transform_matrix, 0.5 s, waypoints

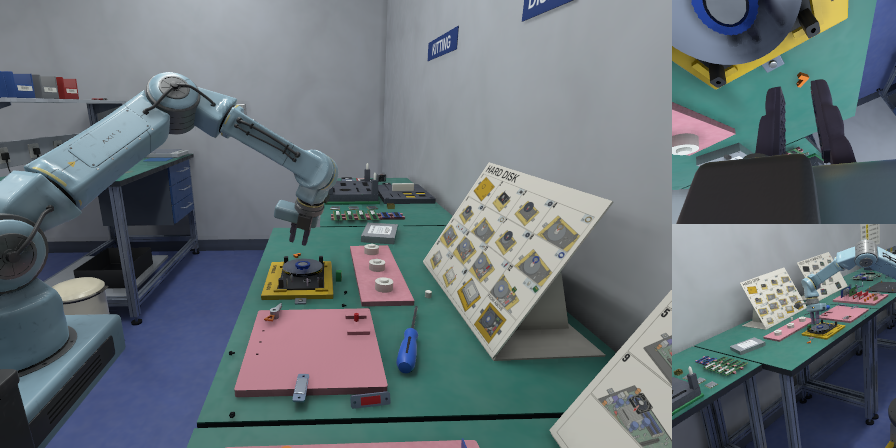R 434 -443 899, 30 20 -93, 14 96 24, 20. Base. Camera -508 -496 1219, 96 -3 -29, -3 -100 0
matrix: -0.945 0.137 0.298 0.434 0.201 0.960 0.195 -0.443 -0.259 0.244 -0.934 0.899; gripper: 0.020
base: 0.000 0.000 0.000

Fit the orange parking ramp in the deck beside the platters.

matrix: -0.760 -0.431 0.487 0.480 -0.299 0.896 0.327 -0.437 -0.577 0.102 -0.810 0.890
